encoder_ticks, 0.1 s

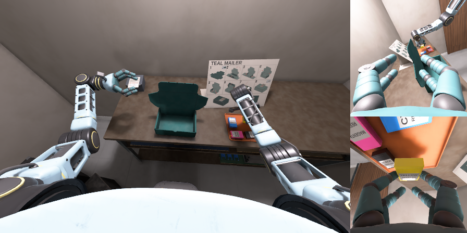R joints 35 23 -26 69 -7 -110 18, 510 -419 890, -14 -65 -75, 98 -22 1, 39, tips 19 -27 131, 19 28 131, -19 14 128, -19 -14 128. L joints 38 20 13 57 97 -106 -18, 556 230 1074, 10 -99 -4, -90 -7 -43, 48, tips 18 32 130, 19 -32 131, -19 -32 131, -19 32 131. Torso joints 766. Base. Head 4 56. Camera 126 4 1453, 55 3 -83, 6 -100 0
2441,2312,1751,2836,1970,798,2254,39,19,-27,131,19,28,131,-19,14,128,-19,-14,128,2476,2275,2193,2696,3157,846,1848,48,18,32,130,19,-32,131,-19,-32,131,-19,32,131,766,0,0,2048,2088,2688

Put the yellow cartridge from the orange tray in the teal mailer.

2362,2319,1701,3036,1959,794,2225,24,19,-17,129,19,13,128,-19,14,128,-19,-14,128,2476,2275,2193,2696,3157,846,1848,48,18,33,130,19,-31,131,-19,-32,131,-19,33,131,766,0,0,2048,2088,2688
